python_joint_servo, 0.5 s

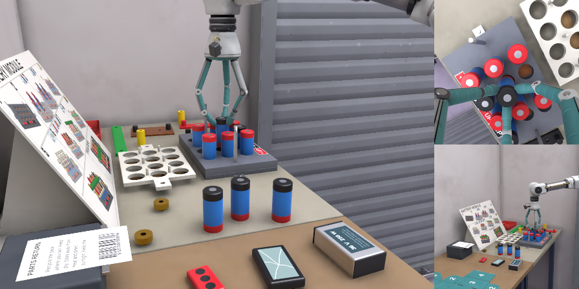R joints 130 52 -123 102 107 -81 93, 613 -328 98, 0 0 -100, 64 -77 0, 25, tips 0 -19 198, 17 10 199, -16 10 198. Torso joints 250. Base. Camera 739 512 320, -13 -94 -31, -99 13 -1
arm.servo_j([2.274, 0.915, -2.144, 1.787, 1.871, -1.406, 1.621])
arm.gripper.move(0.025)
arm.move_thumb(0.000, -0.019, 0.198)
arm.move_index(0.017, 0.010, 0.199)
arm.move_middle(-0.016, 0.010, 0.198)
torso.move(0.250)
base.move(0.000, 0.000, 0.000)

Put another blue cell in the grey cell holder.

arm.servo_j([2.265, 0.923, -2.154, 1.816, 1.831, -1.380, 1.646])
arm.gripper.move(0.011)
arm.move_thumb(0.000, 0.002, 0.191)
arm.move_index(-0.012, -0.009, 0.185)
arm.move_middle(0.013, -0.006, 0.185)
